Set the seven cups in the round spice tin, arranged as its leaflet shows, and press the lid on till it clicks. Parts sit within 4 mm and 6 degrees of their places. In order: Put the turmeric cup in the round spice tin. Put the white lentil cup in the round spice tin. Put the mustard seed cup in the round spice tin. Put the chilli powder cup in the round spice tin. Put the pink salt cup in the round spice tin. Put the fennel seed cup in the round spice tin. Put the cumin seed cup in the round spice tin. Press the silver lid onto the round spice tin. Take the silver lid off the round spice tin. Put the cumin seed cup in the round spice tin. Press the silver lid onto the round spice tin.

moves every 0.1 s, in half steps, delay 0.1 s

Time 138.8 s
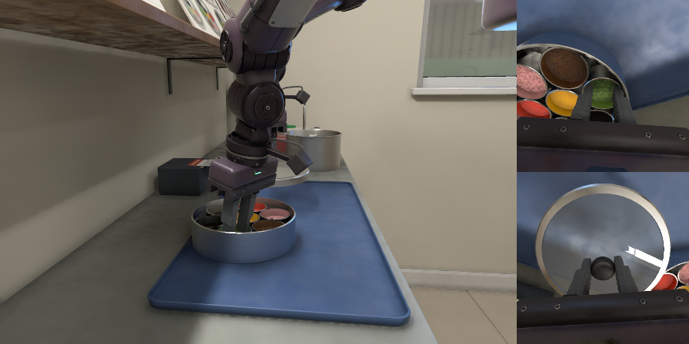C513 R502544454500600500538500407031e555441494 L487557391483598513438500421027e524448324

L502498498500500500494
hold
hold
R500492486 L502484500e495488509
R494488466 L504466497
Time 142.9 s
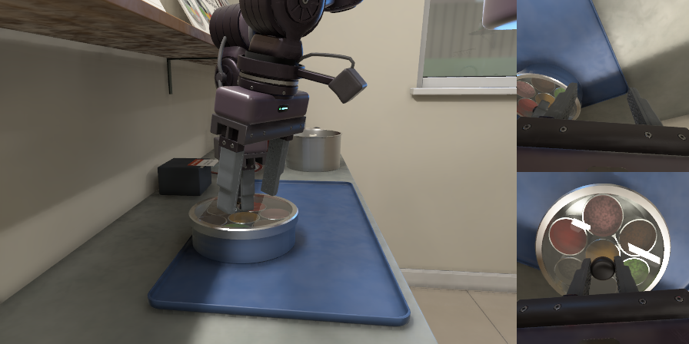C513 R490550405500600500538500407031e540449450 L493531357484598513438500421070e538431289

R502504502
R502512502
R504516501
R505522503
R505524503 L500500502
R503526504
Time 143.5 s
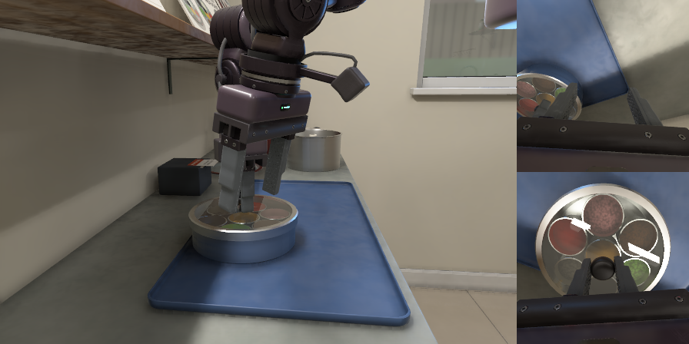C513 R490551405500600500538500407031e540450449 L494531357483598513438500421070e538431289

hold
hold
R505518503
R505510503
R505500503
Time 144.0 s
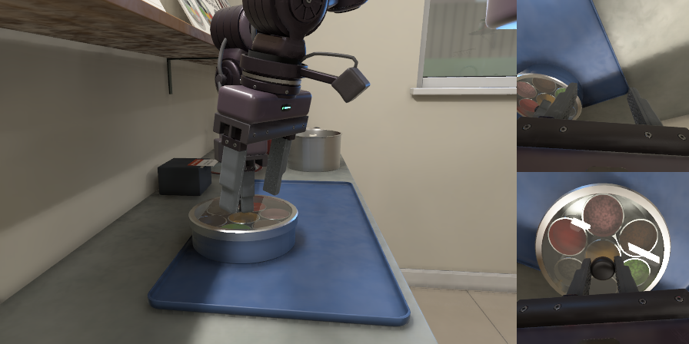C513 R490551405500600500538500407031e540450448 L494531357484598513438500421070e538431290

R505492503
R504488501
R504484501
R504484501
hold
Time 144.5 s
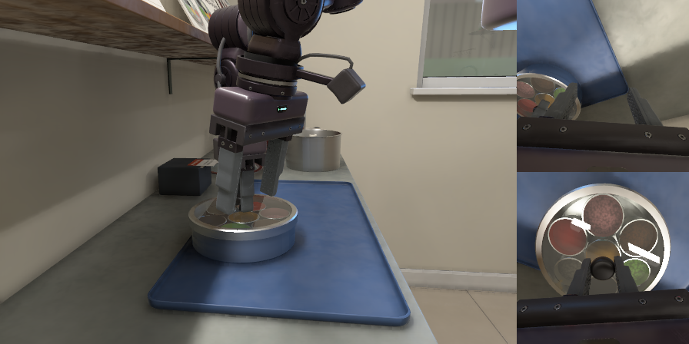C513 R490550405501600500538500407031e540450450 L493531357484598513438500421070e538431289

hold
hold
R502498502
R504504501500500500519
R504504501
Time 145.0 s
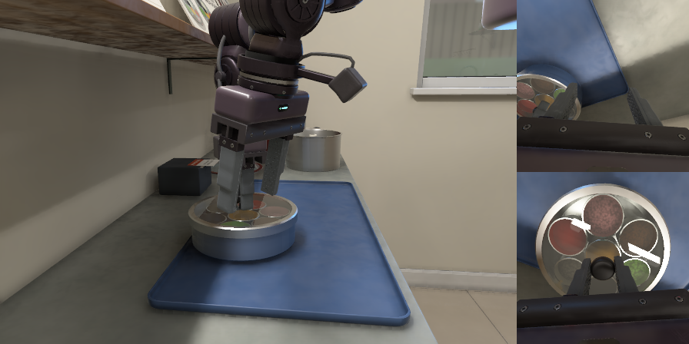C513 R490550405500600500538500407031e540449450 L493531357484598513438500421070e538431289

R504500501500500500524
hold
hold
hold
R502498502
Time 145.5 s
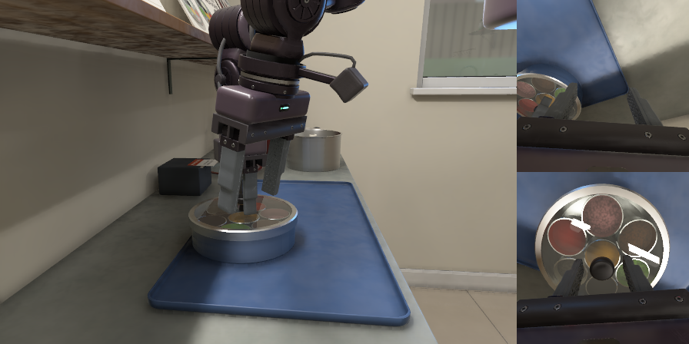C513 R490551405501600500538500407055e540450449 L494531357484598513438500421070e538431289

R504486501
R505470505500500502515e496480511
R509448519e493466532 Le493494505
R518436533
R529444560
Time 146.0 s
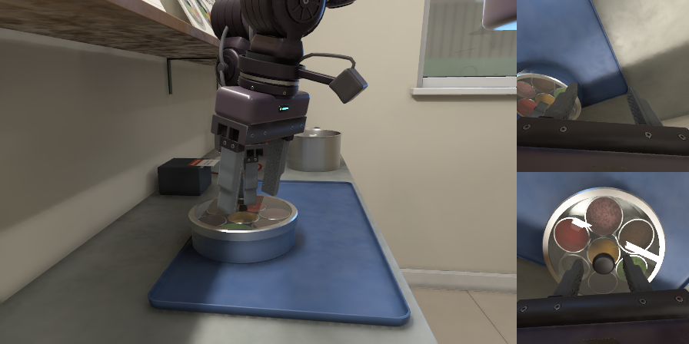C513 R490545406500600501538501407055e539446454 L494531356484598513438500421070e538430289

R536462581
R540474591
R542482590e531484588
R537488583e531484574
R532492570500500498500
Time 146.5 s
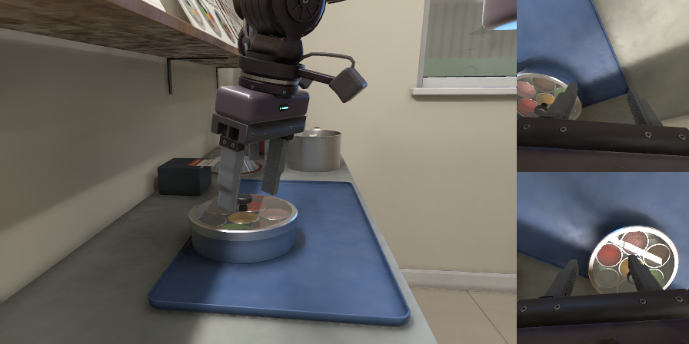C513 R500535427499600500538501407070e545439479 L494531357484598513438500421070e538430289

R525496549
R513496530
R507498515
hold
hold
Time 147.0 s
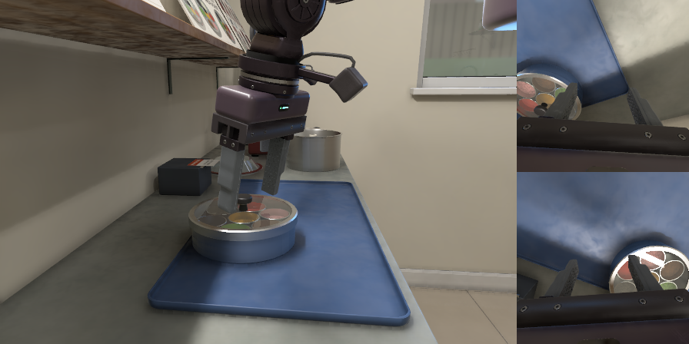C513 R505533439500600500538500407070e551438489 L494531357484598513438500421070e538430289

hold
hold
R502498500
hold
hold
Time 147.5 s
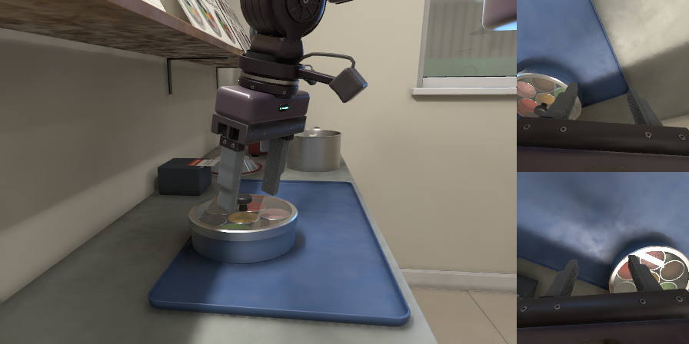C513 R505533439500600500538500407070e551438489 L494531357484598513438500421070e538430289

hold
hold
hold
hold
hold
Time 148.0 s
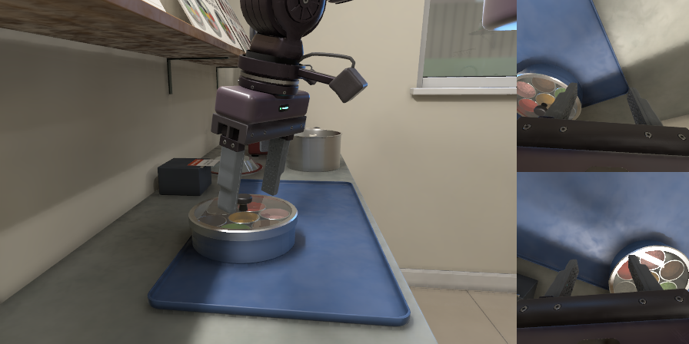C513 R505533438500600500538500407070e551438489 L494531357484598513438500421070e538430289

done
